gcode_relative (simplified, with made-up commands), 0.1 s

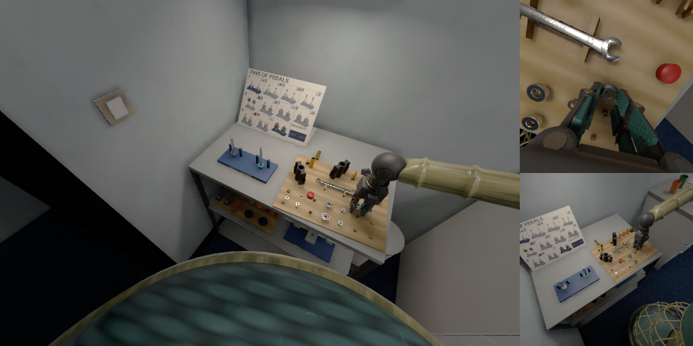R 584 -255 34, -1 -1 -100, -9 -100 1, 27. Camera 125 18 685, 62 16 -76, 25 -97 0

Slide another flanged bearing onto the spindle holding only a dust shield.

G91 G1 X0.9 Y0.6 Z14.6 A0.0 B0.0 C0.0 S16.7
